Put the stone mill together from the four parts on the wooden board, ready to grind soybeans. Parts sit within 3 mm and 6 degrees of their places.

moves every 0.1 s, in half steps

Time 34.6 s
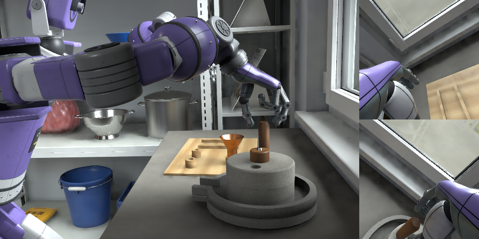C512 R547545465504600502600496501043t515519624i524578625m506576625r490541560e473511405 L515532585500600500400500494092t515507624i521399625m504400625r488399621e436516624

R497452524500496500500t500482500i500517500m501517500r500499505
R493470550500494500500t500481500i500517500m501517500
R488486571498490500500t500486500i500512500m500513500r500500502
R484498591498486502500i500506500m500508500e533486550
R484500603498484502500r500500501
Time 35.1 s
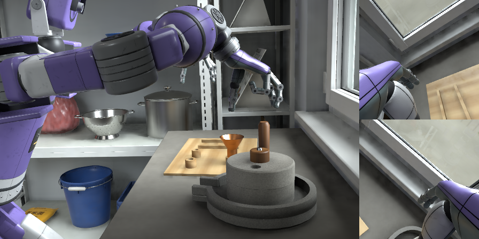C512 R544539479503600501600497509091t515494624i524601625m506599625r490540565e479507413 L515532585500600501400500494092t515507624i521399625m504400625r488399621e436516624

R481500605500484502500
R481506605500484502500
R481516605500486502500
R482532603498486502500
R484548595498486500500
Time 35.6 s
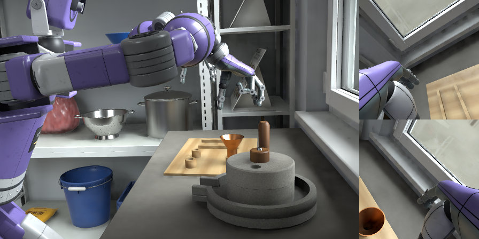C512 R539543510501600500597499524092t515493624i524601626m506600625r490540566e487506432 L515532586500600501400500494092t515507624i521399625m504400625r488399621e436516624

R487560587500486500500
R487568575502488500500
R488572561500490500500
R492568540
R497556522
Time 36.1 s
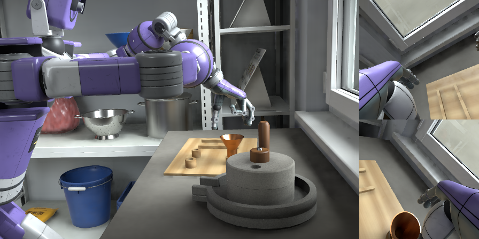C512 R536560526501600499595500532092t515493624i524601626m506600625r490540566e491515445 L515532586500600501400500494092t515507624i521399625m504400625r488399621e436516624

R500534506
R500518502502498500500
hold
hold
hold
R500512500t500505500i499495500m500495500
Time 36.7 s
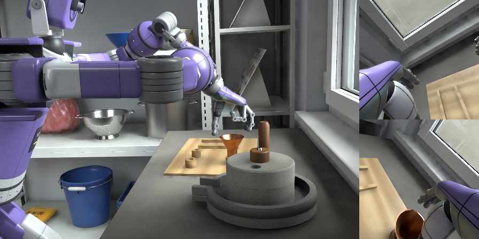C512 R536564527501600500594499533092t515493624i524601626m506600625r490540566e491517445 L515532585500600500400500494092t515507624i521399625m504400625r488399621e436516624

R500524500500502502500
R500536500t500505500m500495500
R500536500t500504500i500496500m500495500
R500528500t500505500i500496500m500495500
R500518500i500496500m500495500
